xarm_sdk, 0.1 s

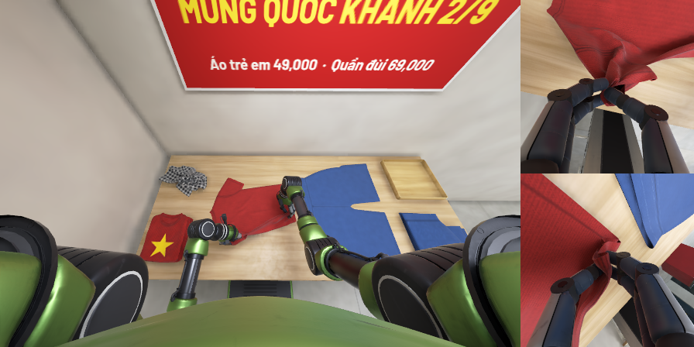R 431 -162 848, -48 -28 -83, -48 -71 52, 0, tips 0 -7 146, 12 3 147, -12 3 147. L 276 134 947, 0 0 -100, 18 -98 0, 0, tips 0 5 141, 12 -7 144, -12 -6 144. Base. Head 0 57. Camera 102 0 1788, 54 0 -84, 0 -100 0
right.set_servo_cartesian([430.9, -161.7, 847.8, 148.1, 11.8, -41.5])
right.set_gripper_position(0)
right.move_thumb(0.0, -6.8, 145.9)
right.move_index(11.5, 3.1, 147.1)
right.move_middle(-11.5, 3.1, 147.2)
left.set_servo_cartesian([275.7, 134.4, 947.3, 179.9, 0.0, 10.5])
left.set_gripper_position(0)
left.move_thumb(0.0, 4.6, 140.6)
left.move_index(11.5, -6.7, 144.3)
left.move_middle(-11.5, -6.0, 144.1)
base.move(0.0, 0.0, 0.0)
head.move(0.0, 57.3)

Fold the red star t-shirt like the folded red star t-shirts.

right.set_servo_cartesian([424.2, -164.9, 857.8, 152.0, 10.6, -44.3])
right.move_thumb(0.0, 26.0, 123.6)
right.move_index(11.5, -23.9, 130.7)
right.move_middle(-11.5, -23.6, 130.8)
left.set_servo_cartesian([275.6, 134.5, 947.4, 179.9, -0.1, 10.5])
left.move_thumb(0.0, -15.4, 128.5)
left.move_index(11.5, 11.9, 135.1)
left.move_middle(-11.5, 11.8, 134.5)
base.move(0.1, 0.0, 0.0)
